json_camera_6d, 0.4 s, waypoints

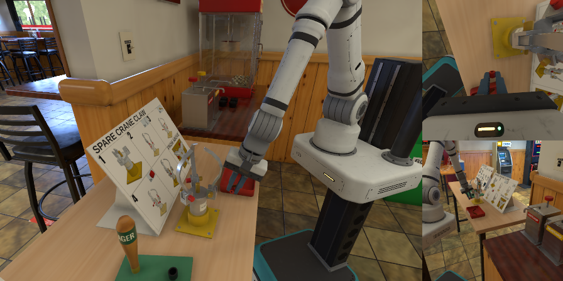R 67 143 669, -30 80 51, -92 -39 7, 13. Base. Camera 1423, 1 -89 -46
{"arm": {"position": [0.067, 0.143, 0.669], "rotation": [-0.253, 0.449, -0.857, -0.919, -0.389, 0.067], "gripper": 0.013}, "base": [0.000, 0.000, 0.000]}

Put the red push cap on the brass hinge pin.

{"arm": {"position": [0.045, 0.117, 0.651], "rotation": [-0.244, 0.449, -0.859, -0.791, -0.605, -0.092], "gripper": 0.000}, "base": [0.000, 0.000, 0.000]}
